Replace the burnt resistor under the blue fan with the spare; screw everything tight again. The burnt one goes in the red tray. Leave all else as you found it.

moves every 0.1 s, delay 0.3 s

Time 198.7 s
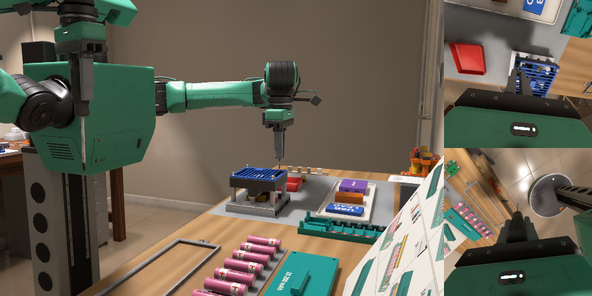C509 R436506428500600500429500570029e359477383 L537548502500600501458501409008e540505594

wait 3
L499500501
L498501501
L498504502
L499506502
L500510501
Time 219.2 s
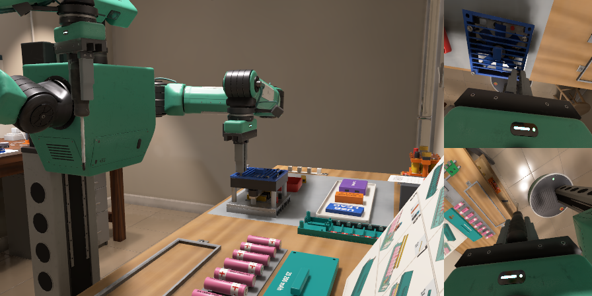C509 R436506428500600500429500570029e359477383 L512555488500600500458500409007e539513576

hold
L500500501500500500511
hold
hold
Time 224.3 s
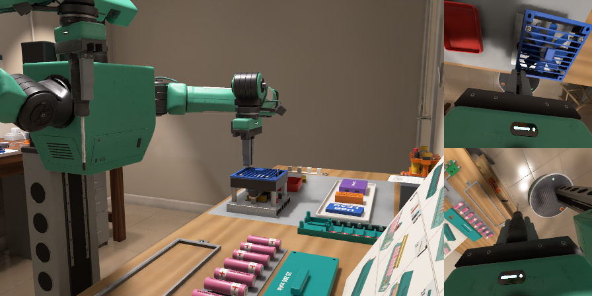C509 R436506428500600500429500570029e359477383 L517555512500600500458500409007e539514602

L500486501
L500482501
L500483501
L502490499
L506497496
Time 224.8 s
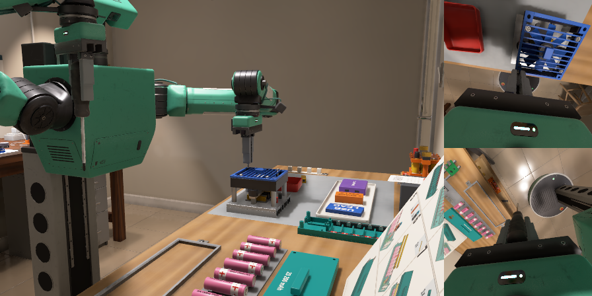C509 R436506428500600500429500571029e359478384 L518551512500600500458500409007e539512601

L508501495
L508501495
hold
L501499500
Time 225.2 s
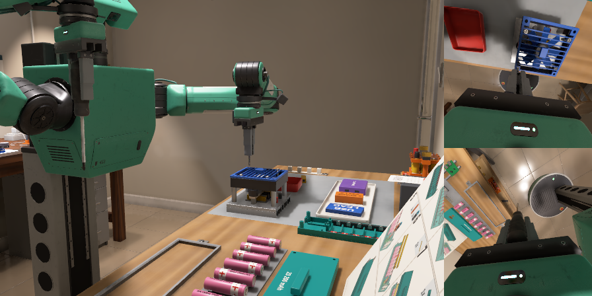C509 R436506428500600500429500570029e359478384 L520547511500600500458500409007e539511600

hold
hold
hold
hold
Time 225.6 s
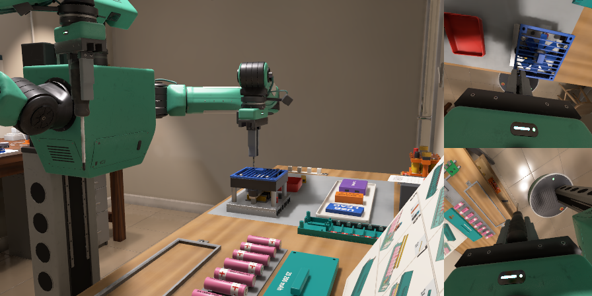C509 R436506428500600500429500570029e359478384 L521548510500600500458500409007e539511599

hold
L499501501
L499503501
L499505501
L499506501
L499510501
L500513501
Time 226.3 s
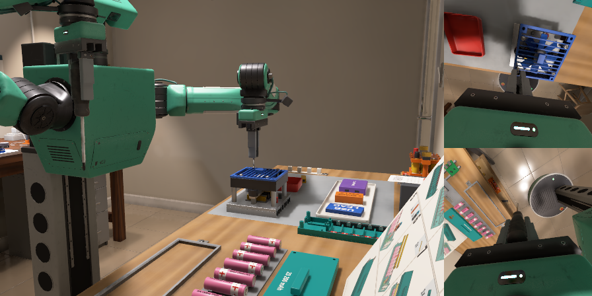C509 R436506428500600500429500570029e359478383 L521549510500600500458500409007e539512599

L500514502
L499512502
L499506501
hold
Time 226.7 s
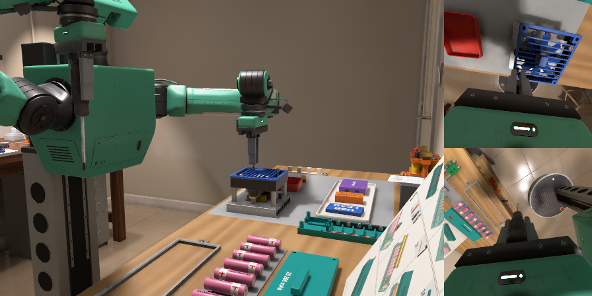C509 R436506428500600500429500570029e359478383 L521555510500600500458500409007e539515600

hold
L499501501500500500511
hold
hold
L500500501
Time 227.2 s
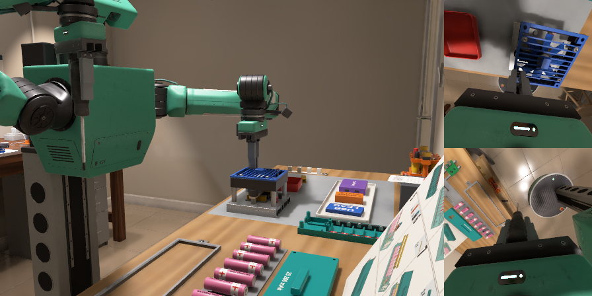C509 R436506428500600500429500570029e359478383 L521556510500600500458500409007e539516600

L500499501
L500495501
L500490500499501500491
L502488498500508500500
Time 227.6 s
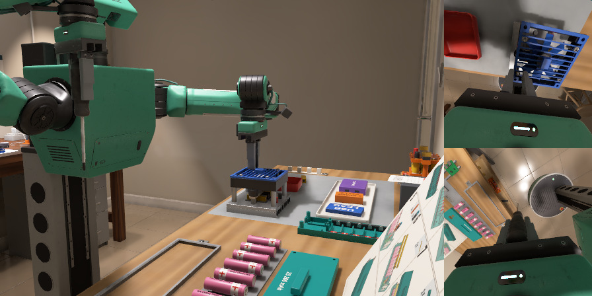C509 R436506428500600500429500570029e359478383 L521556510500600500458500409018e539516600

L506488496500516500500
L510492493500525500500
L514496491500534500500e501496491
L517498488500541500500e501496489
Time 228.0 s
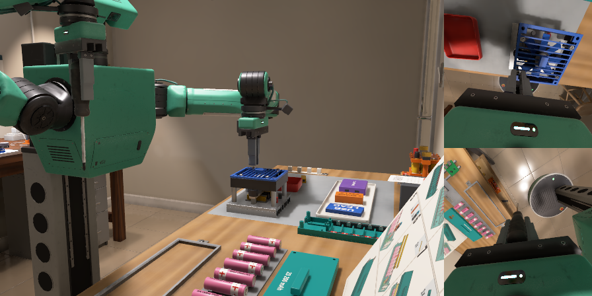C509 R436506428500600500429500570029e359478384 L522553509500600500454500411009e539515599

L519499486499546499500
L519500486499548499500
L519500487500547500500
L517499488500542500500
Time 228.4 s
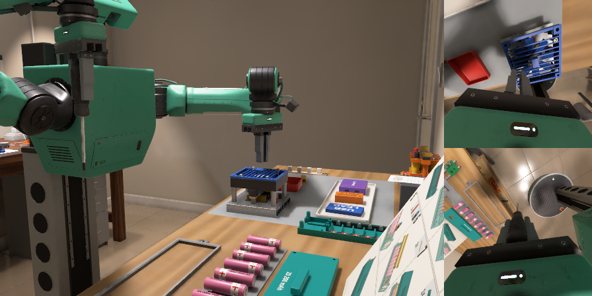C509 R436506428500600500429500570029e359478383 L528551505500600500417500444009e539513595

L514499490499537499500
L511499492499530499500
L508499494500522499500e500497492
L505499498500512499500e501496496
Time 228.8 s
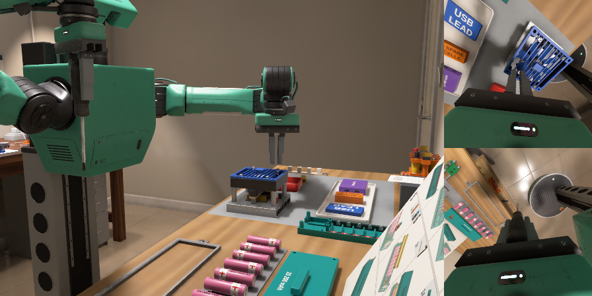C509 R436506428500600500429500570029e359478383 L537551498499600500401499515009e540513589

L501499500
hold
hold
hold
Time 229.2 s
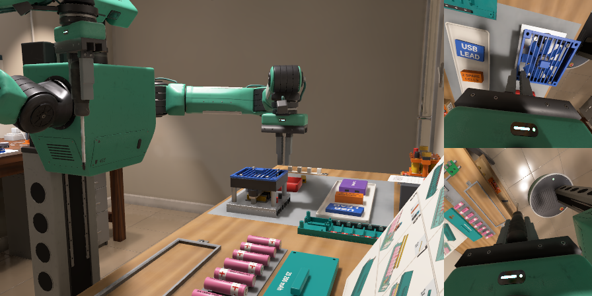C509 R436506428500600500429500570029e359478383 L540551495500600500409500541009e540512587

hold
hold
L500508502
L500517502
L500518502
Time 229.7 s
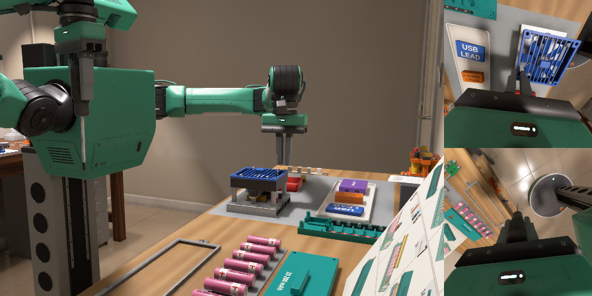C509 R436506428500600500429500570029e359478384 L540551495500600500409500542009e540512587

L500514501
L499513501
L499512501
L500507501
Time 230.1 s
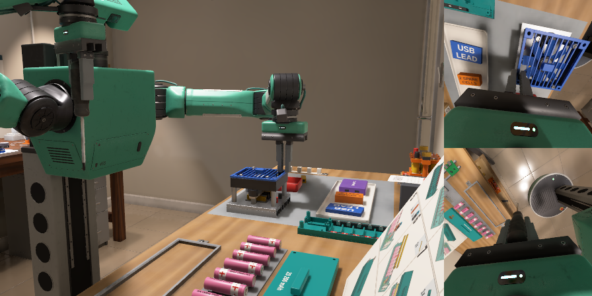C509 R436506428500600500429500570029e359478384 L540557495500600500409500542009e540515588

hold
hold
hold
L499499501500500501492
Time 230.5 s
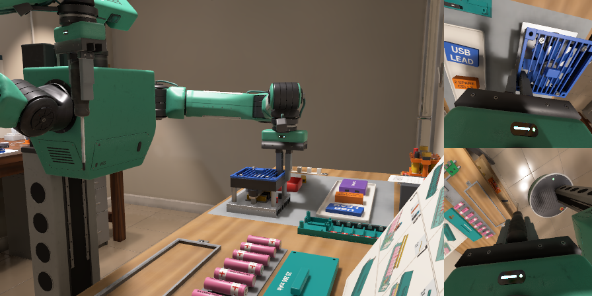C509 R436506428500600500429500570029e359478384 L540562495500600500409500542009e540518588

hold
L499499501500500500500
hold
hold
hold
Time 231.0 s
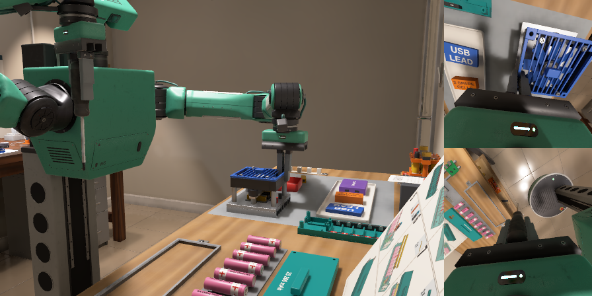C509 R436506428500600500429500570029e359478384 L540562495499600500409499542005e540518588

L500495502
L499491501
L497484498
L494480491
L486483476
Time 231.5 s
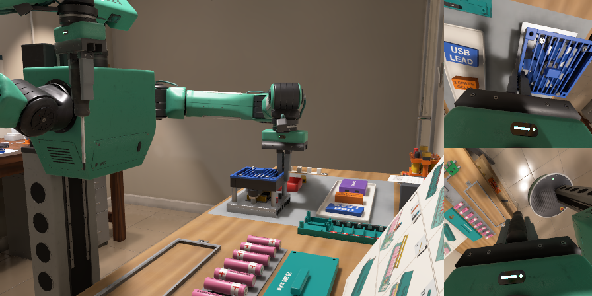C509 R436506428500600500429500570029e359478384 L540561495500600500409500541005e540518588

L477492461500501500500e498492459
Re501499500 L472497452
L471498450
L471498450499501500500
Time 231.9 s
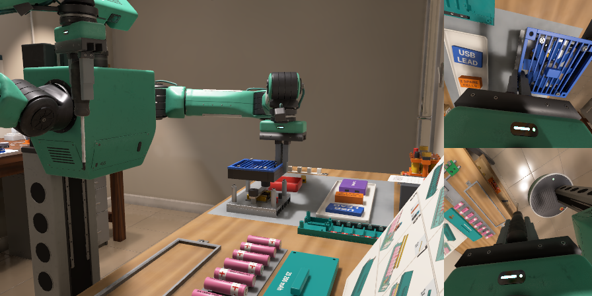C509 R436506428500600500429500570029e359479384 L536554488500600500409500542005e539514577

L472503452
L476515460499501501500
L482531471
L491540486
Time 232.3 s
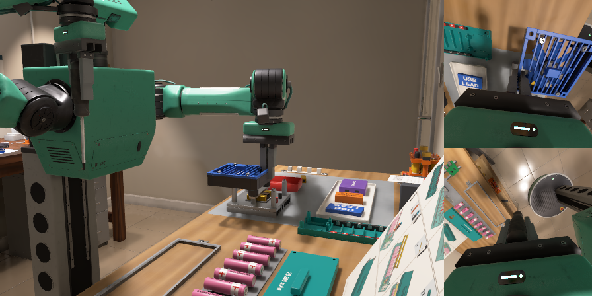C509 R436506428500600500429500570029e359478384 L525554468500600500410500543005e536512560

L497539497
L500530502
L500518502
L499511502
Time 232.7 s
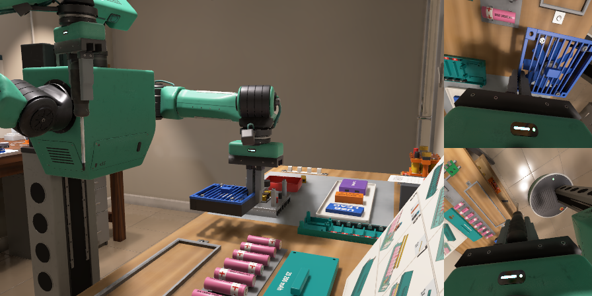C509 R436506428500600500429500570029e359478384 L517566454500600500410500543005e531518547

L499508501
L500503501
hold
L500499502500500500500
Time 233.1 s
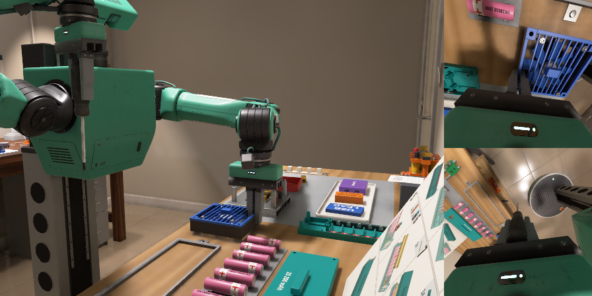C509 R436506428500600500429500570029e359478384 L517576455500600500410500544005e531524547

hold
L499500501500500500510
L499500501500500500505
L499498501
L500491501
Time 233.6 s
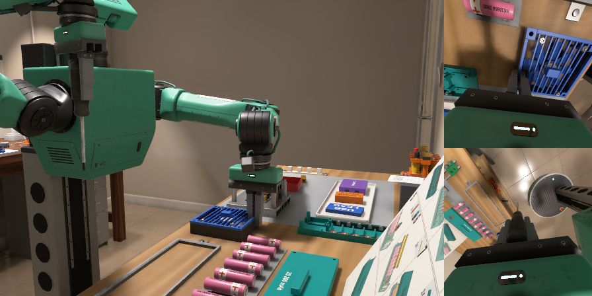C509 R436506428500600500429500570029e359478384 L517577455500600500410500544006e531525547

L500481501
L499470502
L499462503500502500529e501479497
L500461507500514500500e503476503
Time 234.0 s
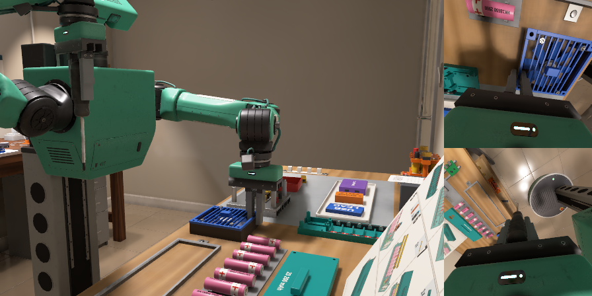C509 R436506428500600500429500570029e359478384 L518574454500600500410500544009e531523547

L500465514500527500500
L500478520500537500500
L501489523500544500500
L501497524500547500500
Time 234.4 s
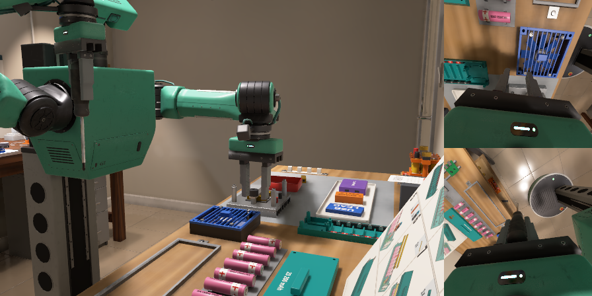C509 R436506428500600500429500570029e359478384 L518560456500600500417500556038e532516548

L501499524500549500500e507498521
L500500524500549500500
L500499525500549500500
L500499524500549500500
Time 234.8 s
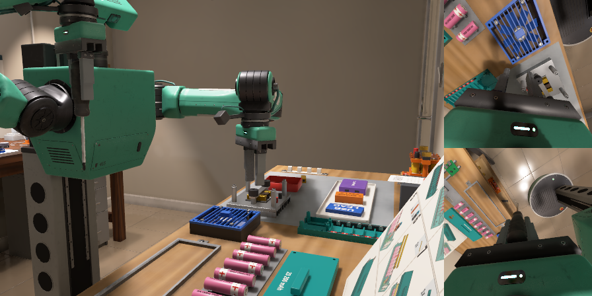C509 R436506428500600500429500570029e359478384 L518556466500600500469500595038e535514555

L501499523500548500500
L501500521500542500500
L500501518500535500500e503498516
L500503514500527500500e502498512
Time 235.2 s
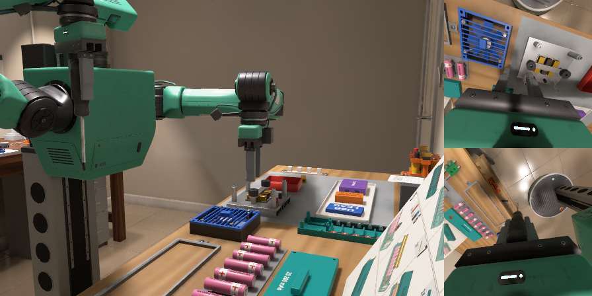C509 R436506428500600500429500570029e359478384 L518556476500600500542500591038e537514565

L500503510500519500500e501502507
L499503505500510500500
L500500502
hold
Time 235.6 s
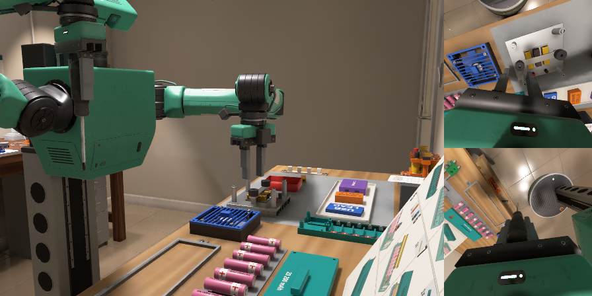C509 R436506428500600500429500570029e359478384 L519557483500600501580500561038e539513572

hold
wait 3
L500509502
L501519503
L501522502
